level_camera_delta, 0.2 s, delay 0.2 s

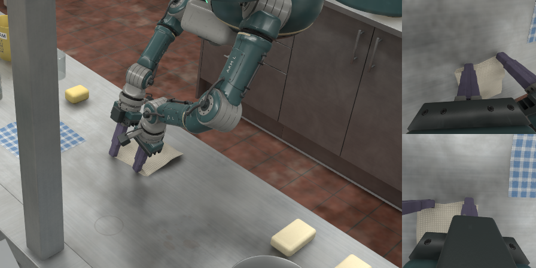R -142 1061 1431, -25 94 -22, -67 -1 74, 0. L -71 1060 1368, -21 95 23, -64 -31 70, 0. Camera 1077, 5 56 82, 100 -9 0

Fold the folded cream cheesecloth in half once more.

R500503500499500501500 L504503496500500500501
